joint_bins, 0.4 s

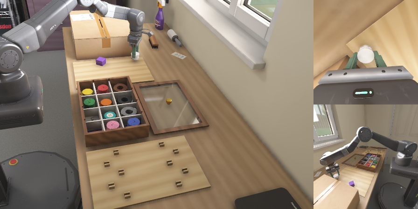R joints -36 77 33 0 70 66, 690 372 58, 0 0 -100, -51 -86 1, 49. Torso joints 481. Base. Camera 290 -1059 853, 29 73 -62, 95 -31 8

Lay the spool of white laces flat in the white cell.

134 85 181 128 118 122 101 128 128 128 128
